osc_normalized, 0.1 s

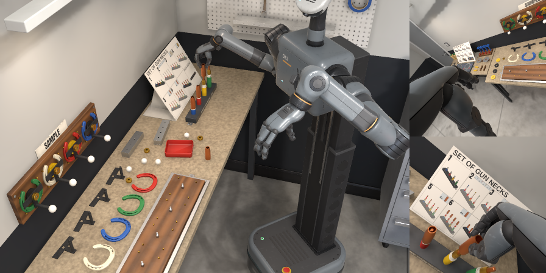R 200 -688 1078, 6 -1 -100, 74 -67 5, 13, tips 17 29 123, 25 59 125, 6 60 125, -14 42 57. L 473 381 1430, 0 0 -100, -100 0 0, 96, tips 17 13 122, 29 -106 123, 6 -107 125, -18 -107 121. Base. Camera 1111 1257 2318, -33 -71 -63, -90 44 -3

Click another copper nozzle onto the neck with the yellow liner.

[0.001, 0.000, -0.028, 0.000, 0.000, 0.000, 1.00, 0.000, 0.000, 0.000, 0.000, 0.000, 0.000, 0.000, 0.000, 0.000, 0.000, 0.000, 0.000, 0.000, 0.000, 0.000, 0.000, 0.000, 0.000, -1.00, 0.000, 0.000, 0.000, 0.000, 0.000, 0.000, 0.000, 0.000, 0.000, 0.000, 0.000, 0.000, 0.000, 0.000, 0.000]
